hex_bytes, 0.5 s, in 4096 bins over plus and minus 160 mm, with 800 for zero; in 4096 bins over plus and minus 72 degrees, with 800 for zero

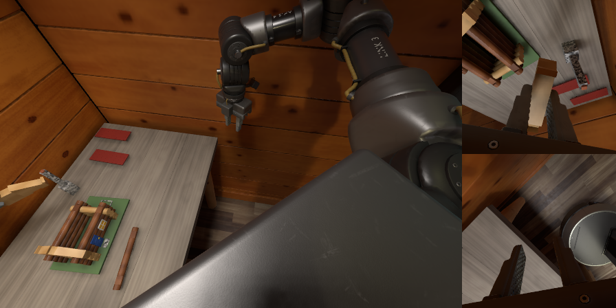R 9 491 475, 0 100 0, 78 0 -62, 36. L -611 464 177, 23 90 38, -62 -16 77, 19. Base. Camera 1499, 0 82 58, 100 0 0

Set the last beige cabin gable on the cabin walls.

800800800800800800ACC57464CC90A037B0ADEE51800800800
